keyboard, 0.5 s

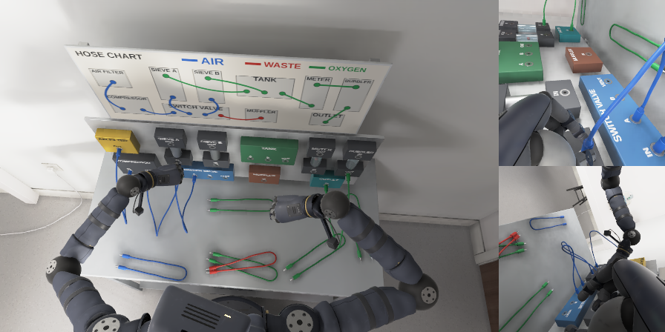R 94 1072 344, -10 91 41, -97 0 -23, 20, tips 15 23 124, 15 71 125, 6 44 74, -10 40 66, -21 39 59. L -270 1224 548, 6 70 72, -100 0 8, 1, tips 15 -35 124, 16 -57 125, 7 -45 62, -10 -43 56, -22 -42 51. Base. Camera 1442, 0 91 42, 100 1 0

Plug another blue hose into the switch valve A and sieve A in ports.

R> x1 L> w3 x1
